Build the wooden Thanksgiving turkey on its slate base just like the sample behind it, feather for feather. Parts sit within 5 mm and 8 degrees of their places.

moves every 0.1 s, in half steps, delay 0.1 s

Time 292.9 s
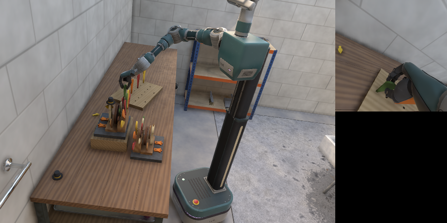C533 R456708638497600501407496538014t515531624i524560626m507561625r490540566l478539559e532623682

Rt500504500i500493499m500495500
Rt500504500i500494500m500495500
Rt499504500i500495500m500495500
Rt499500500i499500500m500494500
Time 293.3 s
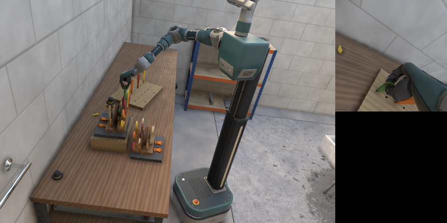C533 R456708638497600501407496538004t515535625i524554626m507555626r490540566l478539559e532623682

Rt500505498i499497498m500498498
Rt501514495i498494497m499496497r500500498l501500498
Rt502521492i498490496m499494496r500500497
Rm499492496l501500497
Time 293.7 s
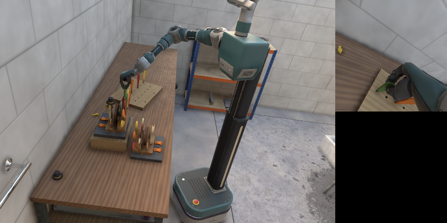C533 R456708638497600501407496538001t515537624i524553625m506554625r490540564l479539558e532623683

Ri497490496r500500497
Rr500500497l501500498
Rt503519493l500500498
Rr500500497l500500498
hold
Rr500501497l500501498
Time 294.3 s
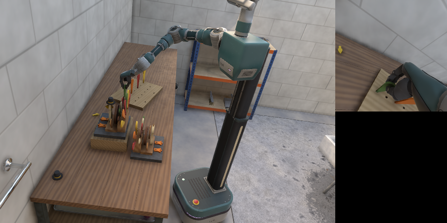C533 R456708638496600501407496538001t515537624i523553625m506554625r490540559l479539554e532623682

R502486499
R502462499
R503430497r500501499l500501498
R505406495
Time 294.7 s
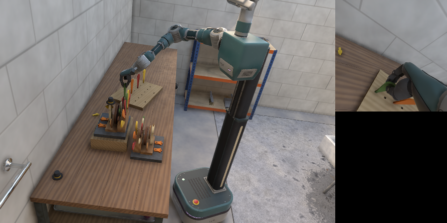C533 R456704638496600501407496538001t515537624i523553625m506554625r490541557l479541552e533622683

R508392486e511460520
R515390469r499501499
R520396449
R526404435
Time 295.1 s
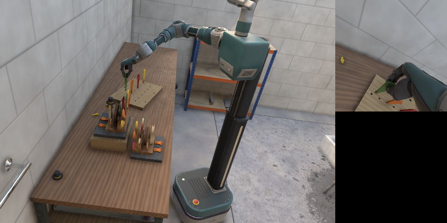C533 R458683634496600501407496537001t515537624i523553625m506554625r490542556l478541551e535615687

R529412423
R533420416
R535430410500498500500e463488461
R538438407499498502500e460486456
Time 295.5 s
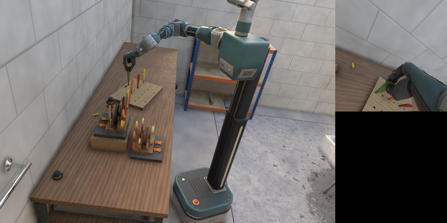C533 R463666619496600501407496537001t515537624i523553625m506554625r490542556l478541551e531613683

R539448401499494504500e459488452
R542454397498492506500e459494445
R541462395496490507500e459496437
R541472393496490507500
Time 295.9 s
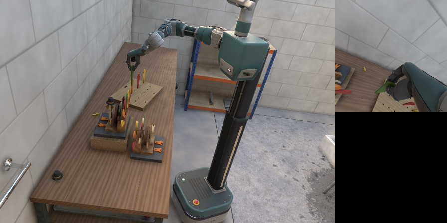C533 R471656600493600500406493533001t515537624i523553625m506554625r490542556l478541551e522610673

R544482392495488509500
R544488390495486511500
R544498390495486511500e468508421
R544508390495486511500e471512416
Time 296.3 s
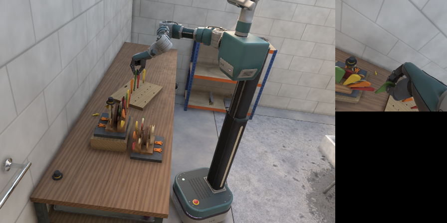C533 R479652578487599496404488525001t515537624i523553625m506554625r490542556l478541551e515611659

R542518391493486511500e477516417
R541526393493486511500e483524419
R538534396493486511500e488526416
R538544398493488511500e492530413
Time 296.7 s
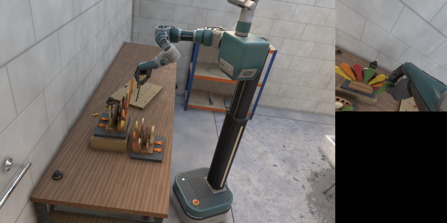C533 R486657556480598491403482517001t515537624i523553625m506554625r490542556l478541551e510614641

R535554402494488509500
R531562407494490507500
R523568421496492507500
R514568440497494505500
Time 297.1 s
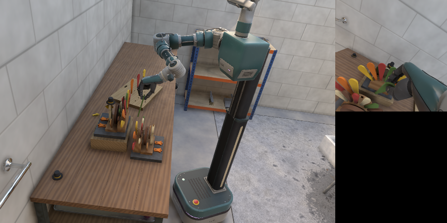C533 R492668537476596485403477511001t515537624i523553625m506554625r490542556l478541551e509621624

R506558462497496503500e510530470
R501542482e506516485
R498524493
hold
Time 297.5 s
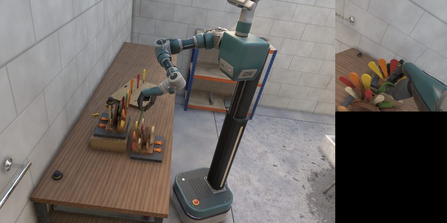C533 R492678530474595484404475509001t515537624i523553625m506554625r490542556l478541551e511628616

hold
hold
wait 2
R506508500497500505500
R511516499495498509500
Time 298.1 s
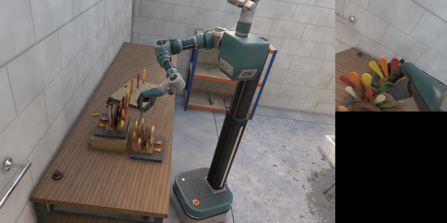C533 R492679530474595483404475509001t515537624i523553625m506554625r490542556l478541551e511628616

R513520499496498507500
R506512500
R504508499
R502508499
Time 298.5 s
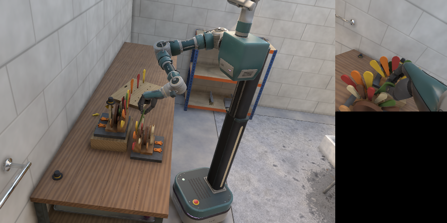C533 R493682530470593481405471509001t515537624i523553625m506554625r490542556l478541551e512631616

R506508500
R510508501501500498500
R503508505500500492500
R492506506502500486500
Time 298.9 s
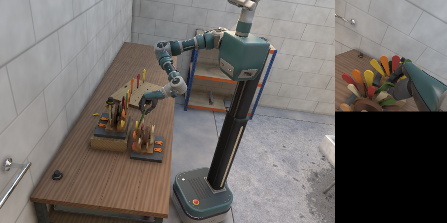C533 R495682530471594480404472509001t515537624i523553625m506554625r490542556l478541551e512631616

R484504500507502481500t502518493r500501500
R480504490513502481500e497484481
R477506477520502480500e498480462
R476506473521502483500
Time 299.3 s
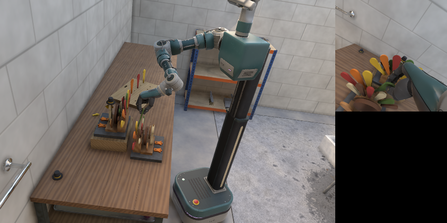C533 R491683530482597486402483508001t515537624i523553625m506554625r490543556l478541551e512630617

R481502472519502484500
R485502479514500485500
R491504487
R497504495503500497500
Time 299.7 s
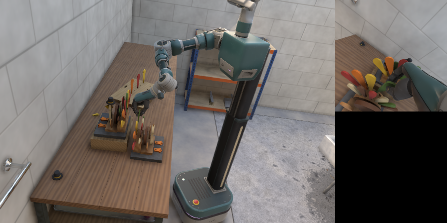C533 R488683525493600497401493508001t515537624i523553625m506554625r490543556l478541551e512627608

hold
hold
hold
R504488501497500503500
R507472504494500507500
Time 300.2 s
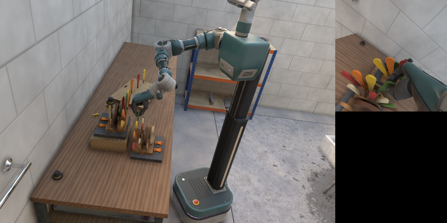C533 R487683525493600498401493508001t515537624i523553625m506554625r490543556l478541551e512627607

R513468512488500513500
R524480519485502519500
R529494522482502522500e497508532
R528500520482502522500e498508529
